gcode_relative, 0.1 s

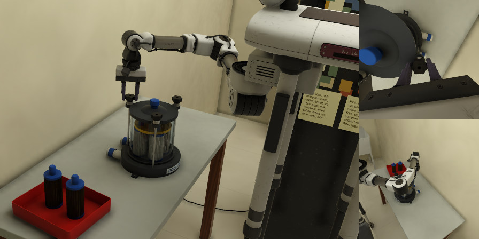R 701 -57 255, 0 -1 -100, 87 49 0, 37. Base. Camera -6 1224 880, 32 -84 -43, -91 -40 9

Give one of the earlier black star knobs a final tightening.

G91 G1 X0.0 Y0.0 Z0.0 A0.0 B0.0 C-11.5 S0.0
